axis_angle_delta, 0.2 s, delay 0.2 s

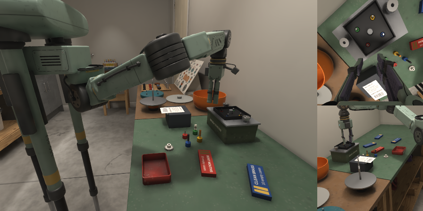R 747 57 159, 0 0 -100, -57 -82 0, 38. Base. Camera 431 -610 382, 9 93 -35, 99 -10 -2

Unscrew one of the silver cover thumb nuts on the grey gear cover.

position: 4.7 2.1 0.7; rotation: 0.00 -0.01 -1.00 49.3
